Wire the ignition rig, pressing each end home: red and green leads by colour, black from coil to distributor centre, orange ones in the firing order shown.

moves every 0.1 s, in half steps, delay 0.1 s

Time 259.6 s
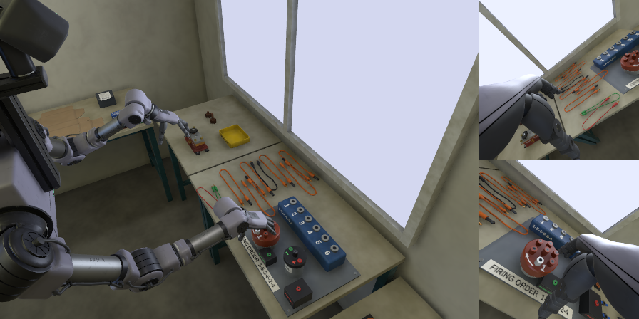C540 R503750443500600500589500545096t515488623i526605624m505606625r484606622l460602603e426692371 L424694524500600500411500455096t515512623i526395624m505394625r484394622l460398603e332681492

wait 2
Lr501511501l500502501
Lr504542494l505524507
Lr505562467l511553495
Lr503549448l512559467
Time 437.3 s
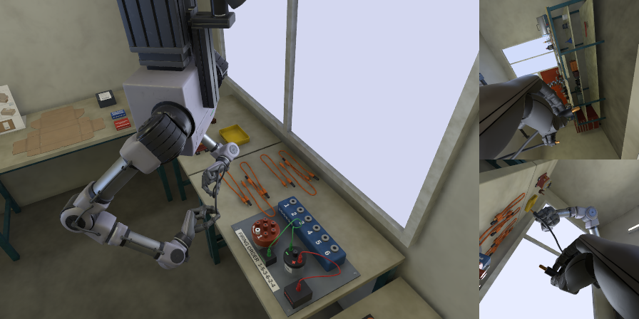C540 R467730449594494534465479591007t514535625i521558625m505556626r488543555l472540551e379674407 L460751499517534407596515523008t514465624i521442626m505442625r488457556l472459551e423683564

hold
R500500500 B501499501
B506496509
B517490525
B530483543
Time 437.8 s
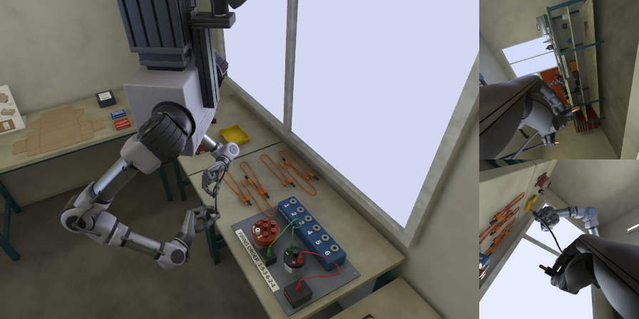C540 R468730449593494535464479591007t514535625i521558625m505556626r488543555l472540551e380674406 L461751499517535408596515523008t514465624i521442626m505442625r488457556l472459551e423683563

B540477557
B547474566
B549473569
B549474569
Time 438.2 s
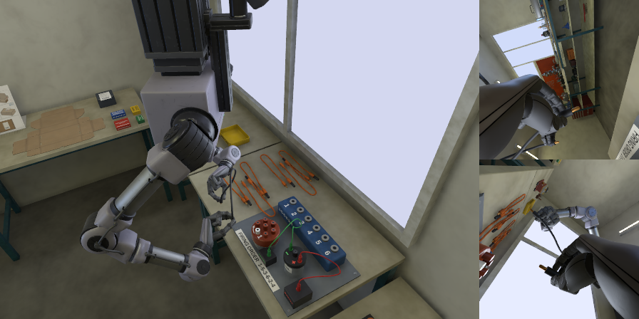C540 R482730442589493546454479586007t514535625i521558625m505556626r488543555l472540551e403674386 L469751490528534410593515535008t514465624i521442626m505442625r488457556l472459551e423683548

B542477560
B533482548
B521488531
hold
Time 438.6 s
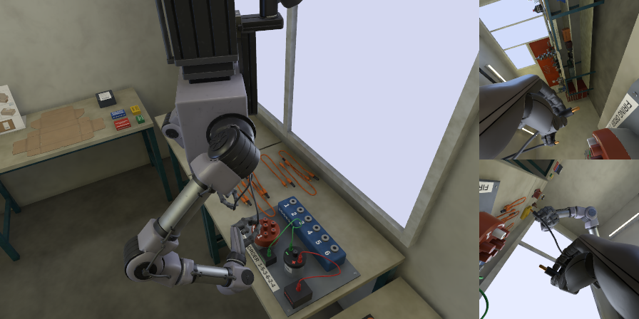C540 R506730434577493563437479575007t514535625i521558625m505556626r488543555l472540551e436674366 L484751479545534418584515552008t514465624i521442626m505442625r488457556l472459551e426683529

hold
hold
hold
hold
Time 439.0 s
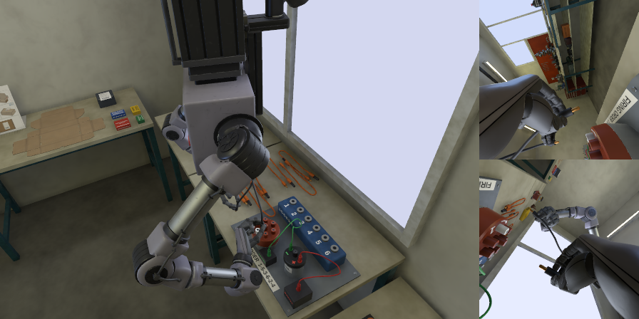C540 R508730434576494565436479574007t514535625i521558625m505556626r488543555l472540551e440674364 L485751479547535419583515554008t514465624i521442626m505442625r488457556l472459551e427683527

hold
hold
R518506494497502500500 L516496490497496497500
R538514490492504501500 L534490479494494495500
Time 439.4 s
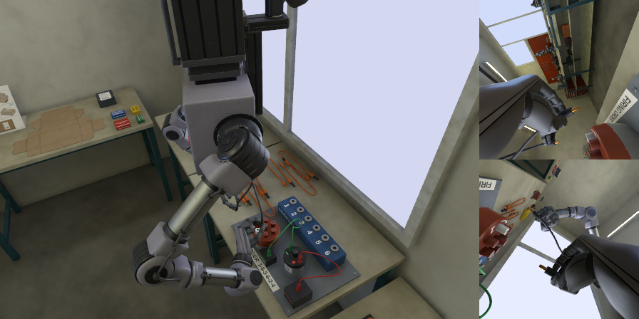C540 R508730434576494564436479574007t514535625i521558625m505556626r488543555l472540551e440674364 L485751479547534419583515554008t514465624i521442626m505442625r488457556l472459551e427683527

R561520481486508501500 L554486465489490491500
R572524477483510501500t502518494i499491497m500490495 L566484457488488490500
R579528473483512501500t502519494m500489495 L576486449486486488500
R583530471482512500500t503521492i499489496m500488494 L581488446485484487500
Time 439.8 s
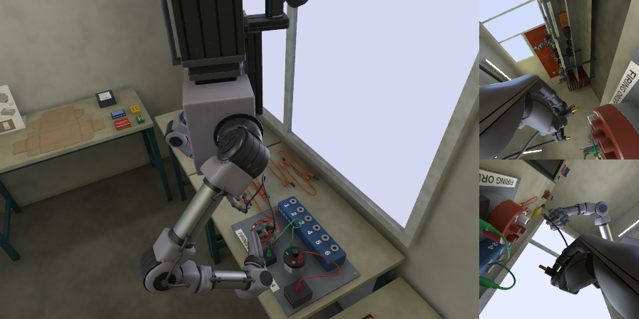C540 R521734430579500561440486579008t514535625i521558626m505556626r488543555l472540551e445676361 L497748471555525421579514559008t514465624i521442626m505442625r488457556l472459551e430687521

R576528473480512502500t503524491i499488496m500487494 L574492448486486488500
R565528477480514502500t503525490i499488495m500486493 L566498451488488490500
R544528485483514501500 L544504467488490490500
R522528493485512503500 L521508484488492492500
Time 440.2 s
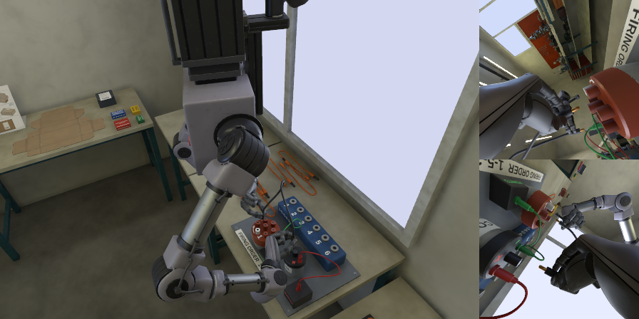C540 R536741425584508553447497585007t514535625i521558625m505556626r488543555l472540551e452680358 L512746461564513424575513565008t514465624i521442626m505442625r488457556l472459551e438693509

R506524500487510502500 L503508497491494495500
R500518500490508502500t503518494i499491497m500489495 L500506500494494495500
R499510502493504502500 L500504500
L500502500498498499500
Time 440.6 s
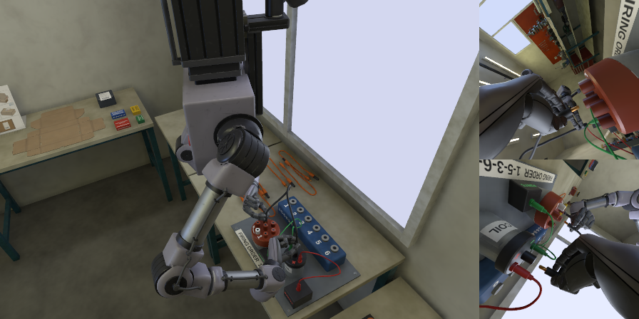C540 R538745424587513547452504588008t514535625i521558625m505556626r488543555l472540551e450681361 L513747460568506427572514568008t514465624i521442626m505442625r488457556l472459551e441695506

hold
hold
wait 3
L497504500500500497500
L497508500500500494500
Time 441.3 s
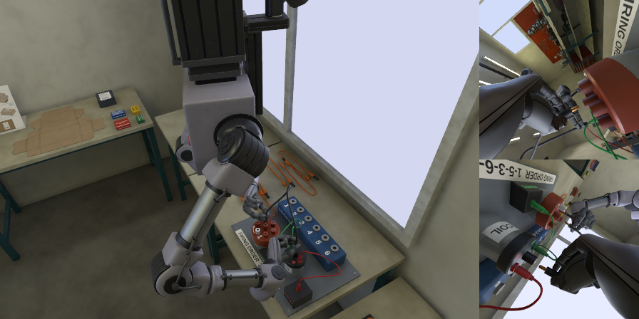C540 R538745424587514547453504588008t515534625i521558625m505556626r488543555l472540551e450681362 L513747460568505427572514568008t514465624i521442626m505442625r488457556l472459551e441695506

L497510500498500493500
L497510500498500493500
L498510499
L500510500
